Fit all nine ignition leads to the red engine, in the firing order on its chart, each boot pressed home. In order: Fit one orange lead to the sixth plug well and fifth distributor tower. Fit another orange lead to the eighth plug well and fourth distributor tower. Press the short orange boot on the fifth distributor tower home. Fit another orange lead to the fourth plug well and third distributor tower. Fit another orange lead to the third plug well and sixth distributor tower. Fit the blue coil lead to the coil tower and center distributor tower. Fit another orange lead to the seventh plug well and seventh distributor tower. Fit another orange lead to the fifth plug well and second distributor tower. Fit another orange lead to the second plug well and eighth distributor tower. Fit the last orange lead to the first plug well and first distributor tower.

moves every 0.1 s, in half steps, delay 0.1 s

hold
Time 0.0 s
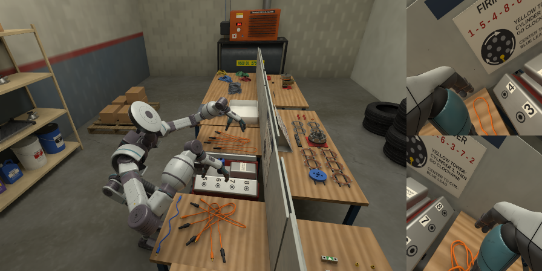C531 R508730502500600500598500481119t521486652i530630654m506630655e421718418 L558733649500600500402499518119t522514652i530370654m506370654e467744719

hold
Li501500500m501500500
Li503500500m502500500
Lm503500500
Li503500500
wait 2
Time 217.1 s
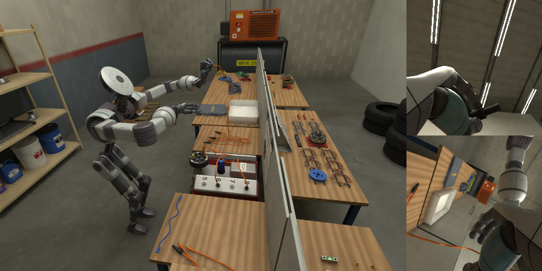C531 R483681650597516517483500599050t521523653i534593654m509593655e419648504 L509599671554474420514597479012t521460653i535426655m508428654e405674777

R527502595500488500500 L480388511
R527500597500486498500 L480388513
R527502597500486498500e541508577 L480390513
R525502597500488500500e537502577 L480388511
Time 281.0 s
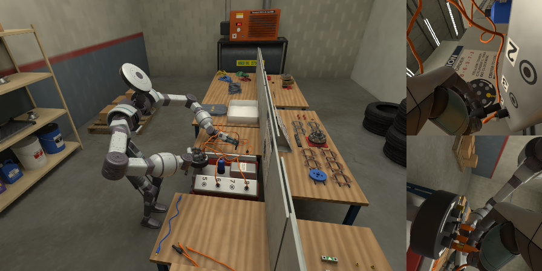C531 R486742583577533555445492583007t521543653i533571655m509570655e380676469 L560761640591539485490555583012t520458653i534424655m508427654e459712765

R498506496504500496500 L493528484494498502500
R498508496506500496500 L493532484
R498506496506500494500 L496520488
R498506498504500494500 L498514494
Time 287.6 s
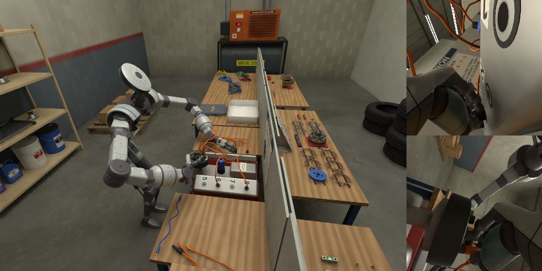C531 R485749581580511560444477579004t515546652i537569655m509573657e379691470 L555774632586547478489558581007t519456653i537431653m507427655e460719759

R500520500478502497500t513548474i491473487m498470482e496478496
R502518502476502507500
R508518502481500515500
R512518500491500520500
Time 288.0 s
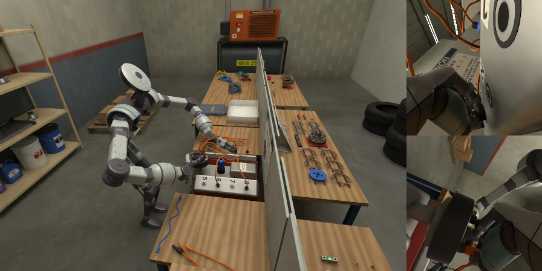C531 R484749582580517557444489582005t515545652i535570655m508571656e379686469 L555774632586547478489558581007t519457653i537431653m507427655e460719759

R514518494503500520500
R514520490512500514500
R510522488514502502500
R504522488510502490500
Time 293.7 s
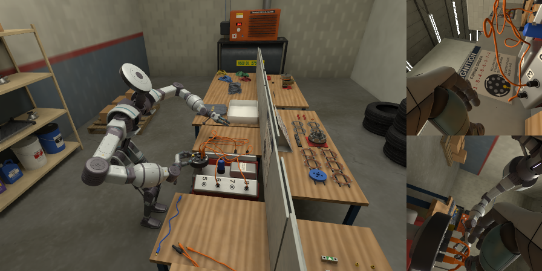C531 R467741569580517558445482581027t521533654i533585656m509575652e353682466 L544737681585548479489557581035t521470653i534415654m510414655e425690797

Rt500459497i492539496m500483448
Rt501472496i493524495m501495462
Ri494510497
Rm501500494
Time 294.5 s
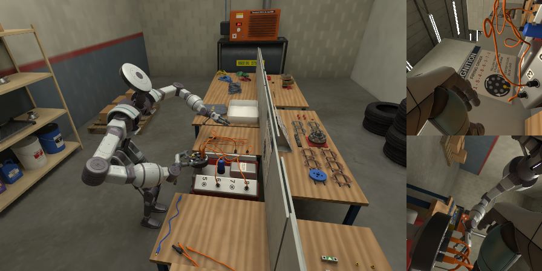C531 R467740568580518557446481582078t522491653i522624654m508554593e352681466 L545737681585548479488557581035t521470653i534415654m510414655e425690797

R478464453504526514500t500511500i500488501 L498500500
R472456445505532516500t500511500i500489500
R472462441507534516500t500511500i500489500
R474472439509534516500t500510500i500489495e397492523
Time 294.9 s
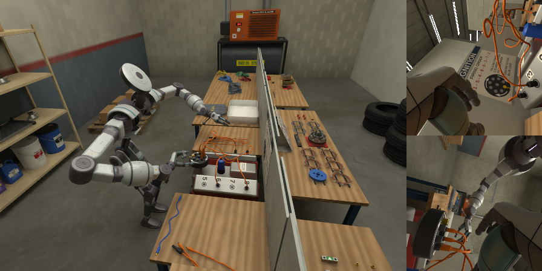C531 R463732556588526539467473591056t522505653i522608655m508554593e331678468 L544737681585548478489557581035t521470653i534415654m510414655e425690797

R476484439511532518500t500510496i501489489e407496521
R478492441513530518500t501511489i502490484e419500523
R478496443515530519500t502510484i503491485
R480498445515530519500t501508485i502491491
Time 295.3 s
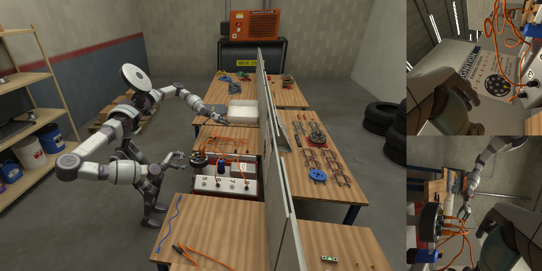C531 R458731543591536522493462592034t523519644i524593639m508554593e313677473 L544737681585548479489557581035t521470653i534415654m510414655e425691797

R480496449515530519500t501507490i502491497
R482496449517528519500t500508495
R482498449517528521500t500510498i500495500
R484498451517528521500t500502500i500496498m500500499
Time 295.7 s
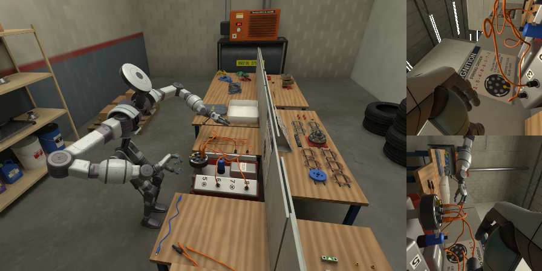C531 R454730532588548508518452586020t524529634i526584635m508554593e302675478 L544737681585548479489557581035t521470653i534415654m510414655e425691797

R484496453515528521500t500494501i500499500m500500499
R483496455515528521500t500496499m500501500
R485496455517528521500t500502499i500500501m500500501
R487496458517528521500t500505499
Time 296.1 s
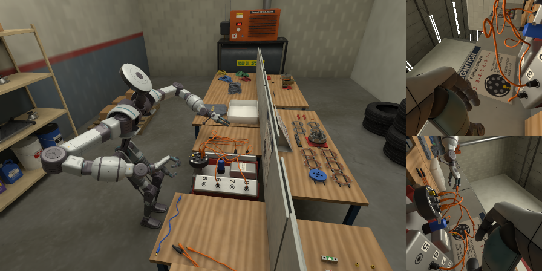C531 R451730521580561498543447573022t524527633i526583635m508555593e294671482 L544737681585548479489557581035t521470653i534415654m510414655e425691797

R487502460517528521500t500505500
R489506462515528523500t500504500i500499500
R491512466515528523500t501511497i502489496m500500497
R493522472515526523500t500501500i500501500m500500499
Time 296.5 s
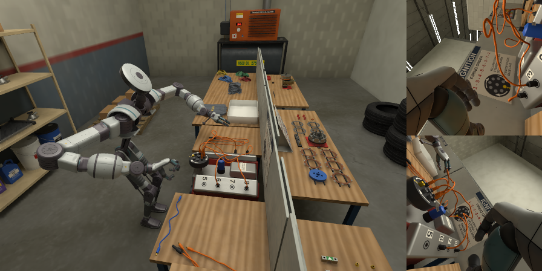C531 R448732513567574491565448556013t524534633i526580635m508554593e291666484 L544737681585548479489557581035t521470653i534415654m510414655e425691797

R495530478515526521500t500499501i499503501 L500500500
R497534482515528523500t500497502i499506502
R499536484515528523500m500500501
R499536484515528523500
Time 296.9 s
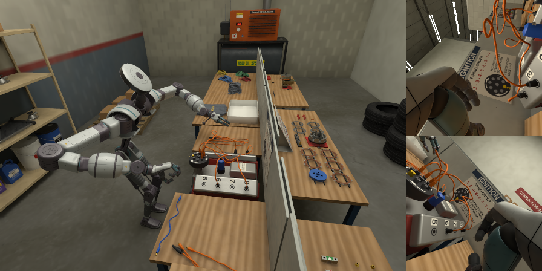C531 R446740509552585488582455536014t524534634i526583635m508554592e292670483 L544737681585548479489557581035t521470653i534415654m510414655e425691797

R499536482515526523500
R499536482515526523500
R499538484513528524500
R499538484513528524500
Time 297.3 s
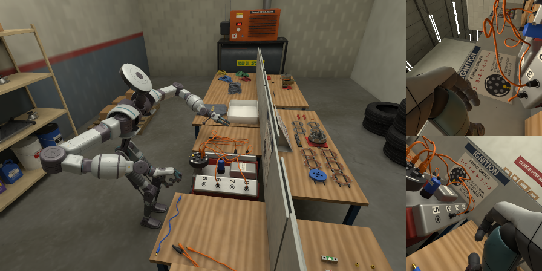C531 R445748505534593490593467514014t524534634i526583635m508554593e296672480 L544737681585548479489557581035t521470653i534415654m510414655e425691797

R501536482513528522500
R501536482513528522500
R499536482511528524500
R499538484511528524500
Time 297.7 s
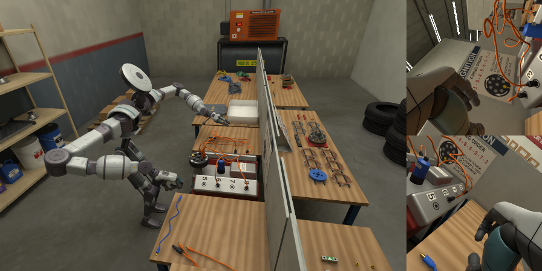C531 R444756501516599494598484492014t524534634i526583635m508554593e304674477 L544737681585548479488557581035t521470653i534415654m510414655e425691797

R499552484511526524500
R501568482509524522500
R500576488508516514500
R500572496502508506500
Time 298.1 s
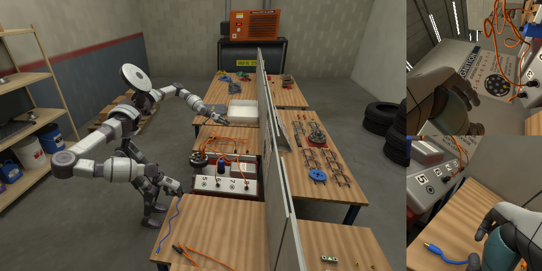C531 R443770499501600500597500475014t524534634i526583635m508554593e314675472 L544737681585548479488557581035t521470653i534415654m510414655e425690797

R498548500
R500518500
hold
R500500502
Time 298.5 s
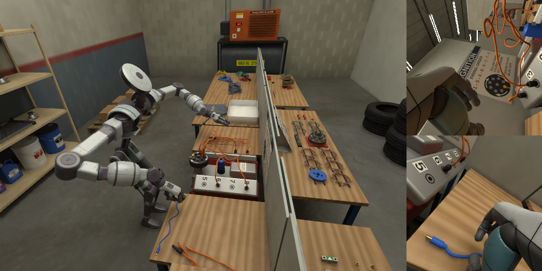C531 R443776498500600500596500474014t524534634i526583635m508554593e317675471 L544737681585548479489557581035t521470653i534415654m510414655e425691797

hold
hold
R503508516
R509520538
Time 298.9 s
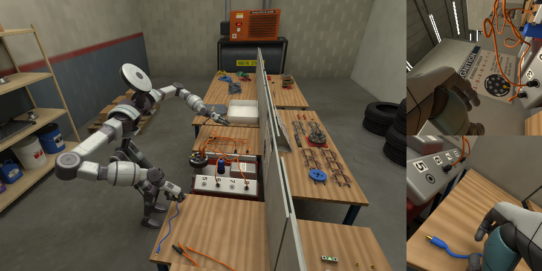C531 R443777500500600500596500474014t524534634i526583635m508554593e318676471 L544737681585548479489557581035t521470653i534415654m510414655e425691797

R514532557500498500500
R518538565
R514536557500498500500
R509530540
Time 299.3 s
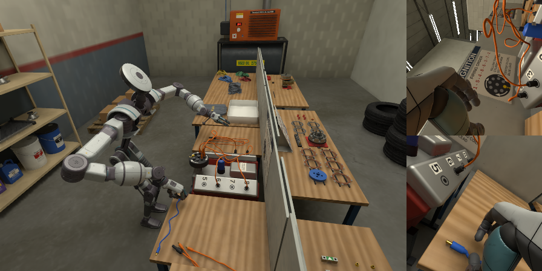C531 R447784512500600500597500475014t524534634i526583635m508554593e329678468 L544737681585548479488557581035t521470653i534415654m510414655e425691797

R503524522
R502520512
R500518506
R502520502
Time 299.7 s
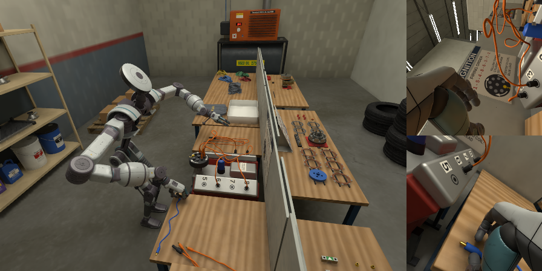C531 R447788515500600500597500475014t524534634i526583635m508554593e334680468 L544737681585548479489557581035t521470653i534415654m510414655e425691797

R502520502
R500520502
R500514502
hold
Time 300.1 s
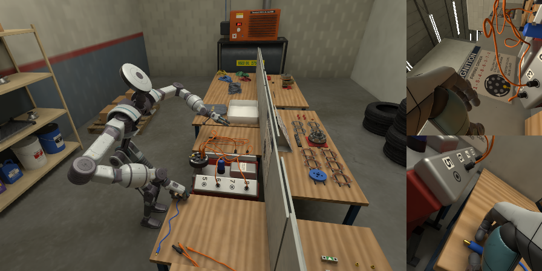C531 R447791515501600500597499475014t524534633i526582634m508554593e336680467 L544737681585548479489557581035t521470653i534415654m510414655e425690797

Rt500499500
hold
hold
R498508500i499501502
R498506500
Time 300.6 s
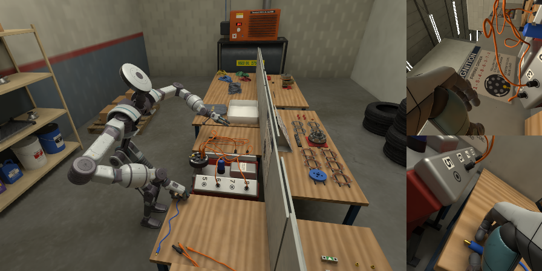C531 R447791516501600500597499475014t524534633i526582634m508554593e336680467 L544737681585548479489557581035t521470653i534415654m510414655e425691797

R498504500t500503501i500498502
Rt500504500i500496501
Rt500504500
Rt500503500i500496501
Ri500496501
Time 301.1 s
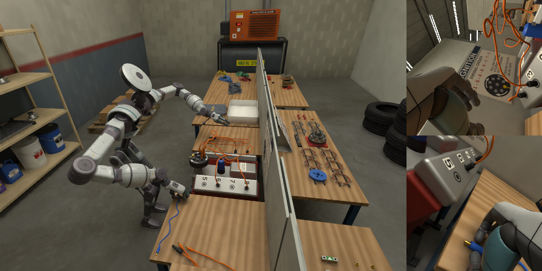C531 R447791516501600500597499475008t524538633i526578635m508554593e336680467 L544737681585548479489557581035t521470653i534415654m510414655e425691797

Rt500502500i500496501
Rt500502500i500496501
Rt500503500i500496501
Rt500504500i500496501
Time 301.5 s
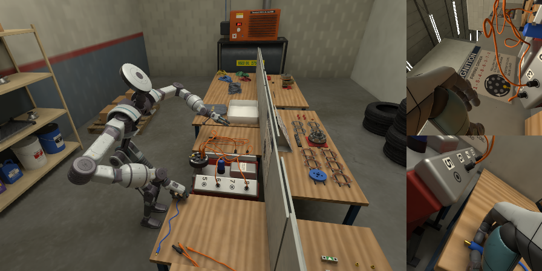C531 R447791516501600500597499475004t524540633i527574635m508554593e336680467 L544737681585548479489557581035t521470653i534415654m510414655e425691797

Rt500504500i500496501
Rt501502498i501498499m500500499
Rt501507496i501493496m500500496
Rt502512493i502489493
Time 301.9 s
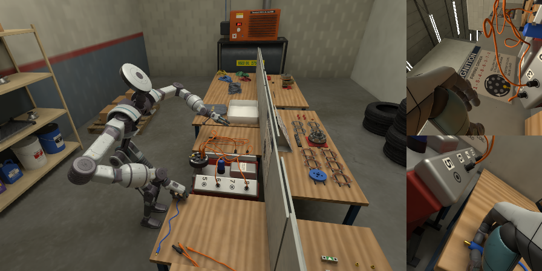C531 R447791516500600500597500475001t524541633i527572634m508554592e336680467 L544737681585548479489557581035t521470653i534415654m510414655e425691797

Rm500500496
R498504498t502512495i502488495m500500496
Rm500500496
Rm500500496
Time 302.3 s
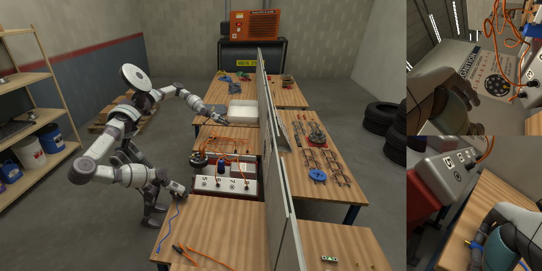C531 R447791516500600500597500475000t524542632i527571634m508554586e336680467 L544737681585548479489557581035t521470653i534415654m510414655e425691797

Ri502489495m500500496
hold
R498496498t502512495m500500496
R498486498
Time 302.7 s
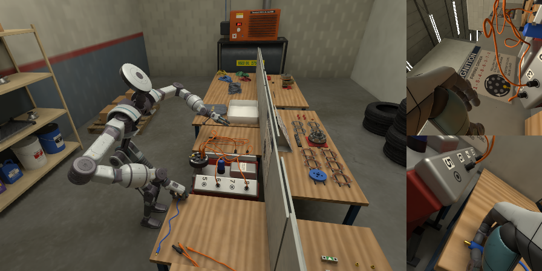C531 R447791516500600500597500475000t524542632i527571634m508554582e336680467 L544737681585548479489557581035t521470653i534415654m510414655e425691797

R498476498
R498472500m500501498
R500470502
R502472500
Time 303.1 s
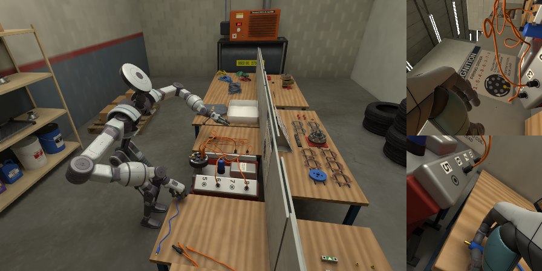C531 R447785516500600500597500475000t524543632i527571634m508555579e333679468 L544737681585548479489557581035t521470653i534415654m510414655e425691797

R502472498
R500472498
R500474500502500500500
R502474498
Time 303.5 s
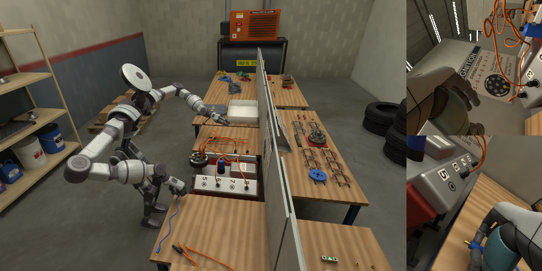C531 R447780515500600500597500475000t524543632i527571634m508555579e330678468 L544737681585548479489557581035t521470653i534415654m510414655e425691797

R508468492504500498500
R515460484506502498500e478500505 Le500498500
R527444471510504494500
R539428457516506493500
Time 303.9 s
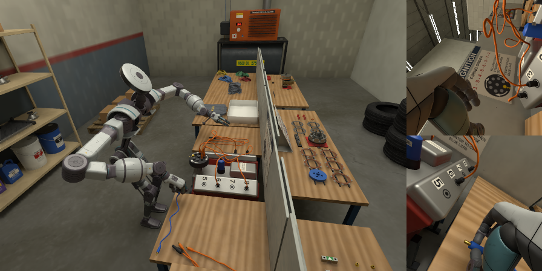C531 R451771512502600505596499474000t524543632i527571634m508555579e326677469 L544737681585548479489557581035t521470653i534415654m510414655e425690797

R544420449518508491500 L500478500
R548416448518508489500 L500446500
R548414448520508489500 L500414500
R546416448520506489500 L498396498e490456510
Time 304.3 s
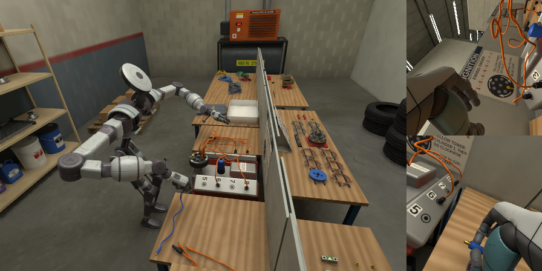C531 R461753502510598518595497468000t524543632i527571634m508555579e322676470 L544727681585548479488557581035t521470653i534415654m510414655e424687798

R546420450518506489500 L498394492
R542426453518506491500 L495402480
R535424461518508491500 L493412464e514474494
R527412471518508489500 L490420442e533482483
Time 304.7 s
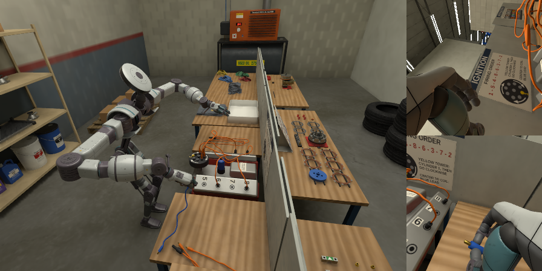C531 R470737493518593531593495463000t524543632i527571634m508555579e322676470 L544706677585548479488557581035t521470653i534415654m510414655e424679798

R515398478518508489500e488506504 L485430423e547480476
R504394488518508489500e482506507 L481440409
R498404494518506491500e484506505 L479454401
R498422498516504493500 L479460397
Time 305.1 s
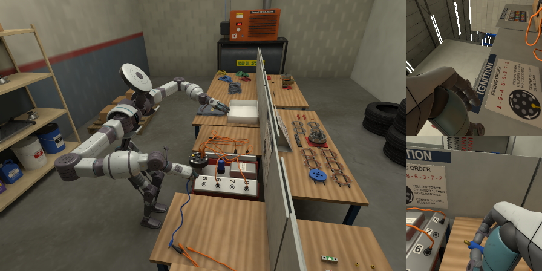C531 R472715491527587542590493457000t524543632i527571634m508555579e319677471 L540693659585548479488557581035t521470653i534415654m510414655e436674792

R500440498512504494500 L481462397
R500452500508504494500 L481462397
R500454500508504494500 L479462399t500503500i500497500m500497500e574470436
R498456498508502496500 L475464397502502498500t500506500i500493500m500494500e572470434
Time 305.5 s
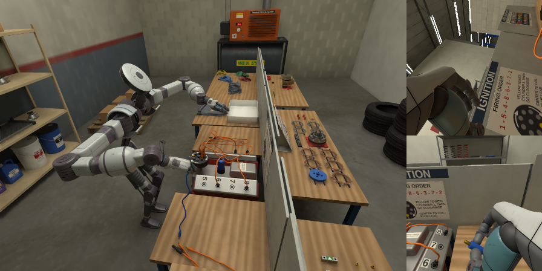C531 R472703491531582548589493454000t524543632i527571634m508555579e318677471 L536686637585548479488557581036t521470653i534414654m510414655e452669780

R498454498508502496500 L471468397502504496500t500507500i500492500m499493500e568470430
R500458498508504494500 L465480397504508492500i500495500
R500456498508504494500 L459486399506512488500m500498500
R498456500508502496500 L453500402510514486500e554490430
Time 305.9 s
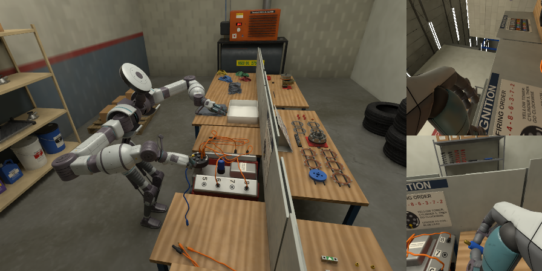C531 R472694490535578552587493452000t524543632i527571634m508555579e317676472 L529681615586545476495554584049t521477653i534407654m509407655e466665764

R498452500510502496500 L451502404511516484500e548486432
R498452500510502494500e502504498 L449504404511518482500e546492428
R504444500510504492500e506502496 L449502404511518482500e545492423
R514436502512506492500e518502495 L449510404513518484500e543490421
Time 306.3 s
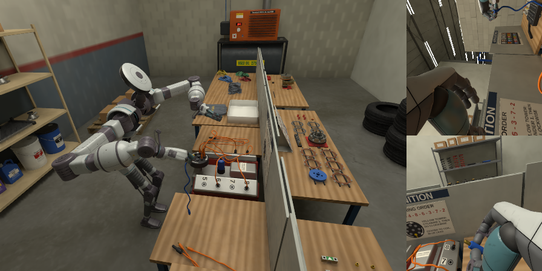C531 R472684491539573556586493449000t524543632i527571634m508555579e318677471 L519681594588537469511547588049t521477653i534407654m509407655e476662749

R528414507516506491500e530494491 L449500402511518482500e539480417
R540412509518506491500 L449508404511518484500e535480415
R546408510520508491500 L449506404511518482500
R548406512520508489500 L451504404511518484500
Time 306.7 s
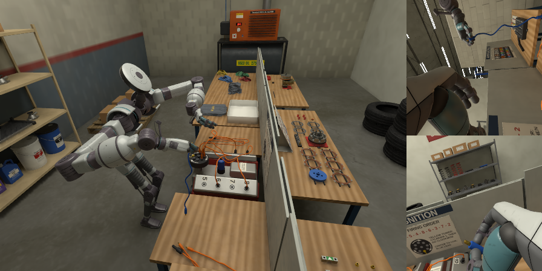C531 R480664492546563563583495445000t524543632i527571634m508555579e326674469 L508681573587528460528537588049t521477653i534407654m509407655e484658731

R546406514520508489500 L451506404513518484500e525478411
R546404512520508489500 L449502404513518482500e519466407
R546404512520508489500 L449504404511518482500e515470406
R546404512520508487500 L449504404511518484500e511472408
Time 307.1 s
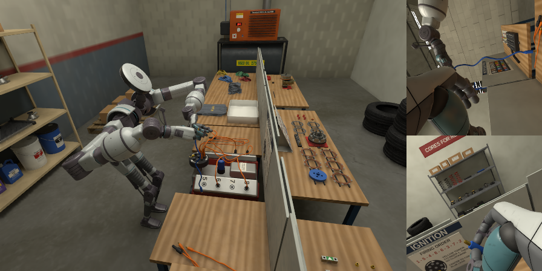C531 R491643495554549569580498440000t524543632i527571634m508555579e338671467 L498682552585521452543525587049t521477653i534407654m509407655e489653711

R546406512518508489500 L449506404513518484500e505468402
R546406514516506491500 L449504404513518484500e501466406
R548404512514506492500 L449502404511518484500e497466404
R548404514510504494500 L451502406511518484500
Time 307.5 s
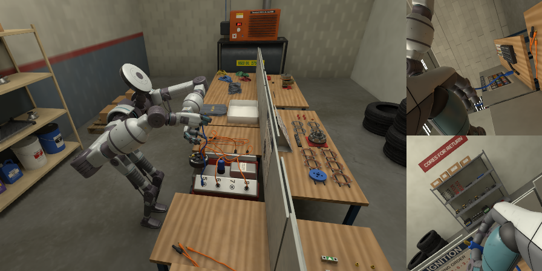C531 R501623498559537572577500436000t524543632i527571634m508555579e351666466 L487682531581516443556512582049t521477653i534407654m509407655e489646690

R546412514 L453506412511516484500
R538424511 L463502425508514486500
R528444507500502498500 L472502447506510490500e486476443
R514470504e516482505 L487500476504506496500e491482472
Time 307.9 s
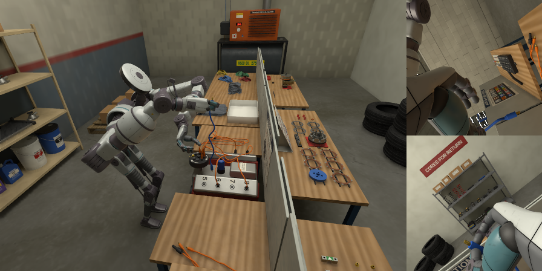C531 R509607500560535572577501436000t524543632i527571634m508555579e365660468 L479683515576512436564501577049t521477653i534407654m509407655e487641674

L494498494
hold
hold
hold
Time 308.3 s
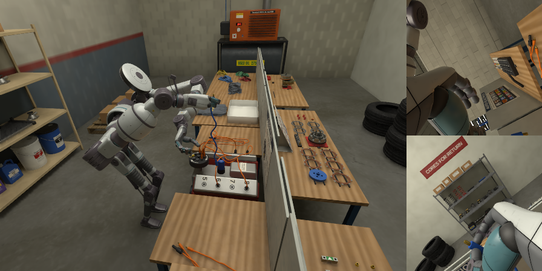C531 R509606500561534572576500435000t524543632i527571634m508555579e365658468 L478683514575512436565500576049t521477653i534407654m509407655e486640673

hold
R500502498
R500502498 L500500500
hold
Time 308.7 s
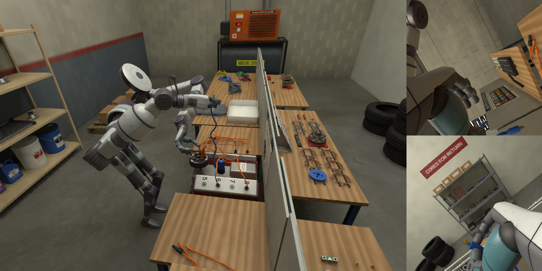C531 R510606500561534572576500435000t524543632i527571634m508555579e365659468 L479683514575512436565500576049t521477653i534407654m509407655e486640673

hold
Ri502488494
hold
hold
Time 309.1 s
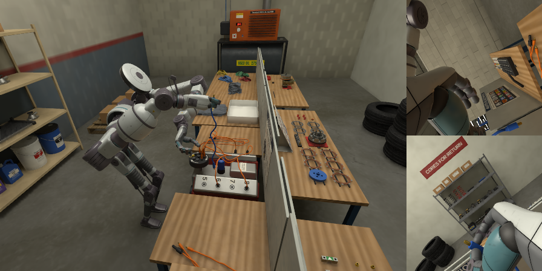C531 R510606500561534572576500435000t524542632i527571634m508555579e365659468 L479683514575512436565500576049t521477653i534407654m509407655e486640673

L500500500
hold
hold
hold
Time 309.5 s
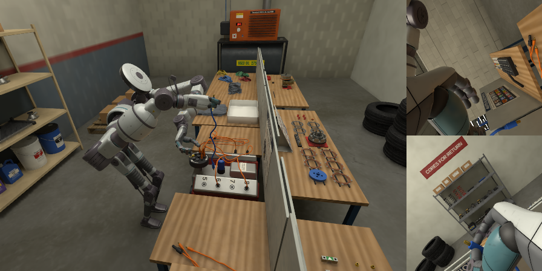C531 R510606500561534572576500435000t524542632i527571634m508555579e365659468 L479683514575512436565500576049t521477653i534407654m509407655e486640673

hold
hold
hold
hold
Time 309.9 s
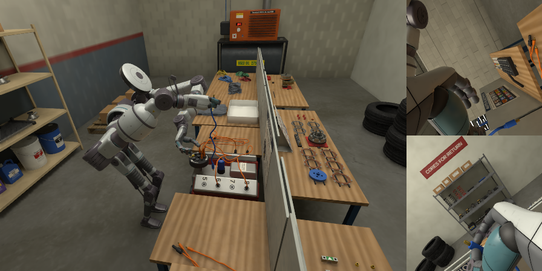C531 R510606500561534572576500435000t524542632i527571634m508555579e365659468 L479683514575512436565500576049t521477653i534407654m509407655e486640673

hold
hold
hold
hold
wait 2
